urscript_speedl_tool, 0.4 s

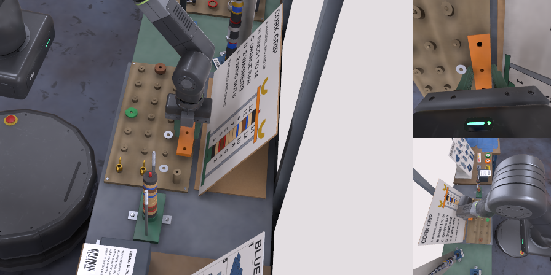R 46 1371 1068, 0 100 0, 100 0 -10, 38. Base. Camera 1402, 6 79 61, 100 -7 0

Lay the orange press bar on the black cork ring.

speedl(in_tool([-0.087, -0.010, -0.148, 0.00, 0.00, 0.00]), a=5)
rq_move(255)
set_base([0.000, 0.000, 0.000])
